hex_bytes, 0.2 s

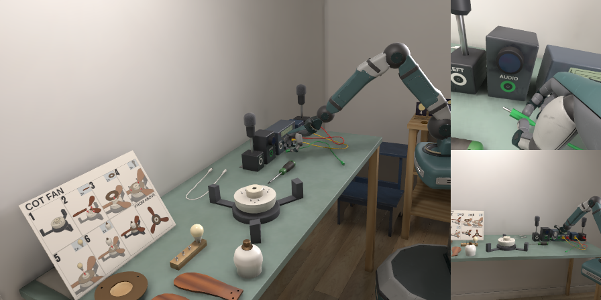R 220 703 1689, -40 87 -30, -61 0 79, 0, tips 18 35 106, 19 55 108, 6 44 64. Base. Camera 746, -4 37 93, 100 10 0

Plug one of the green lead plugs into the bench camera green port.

800800800800800800FFF80080080080080080080180D7EE800800800
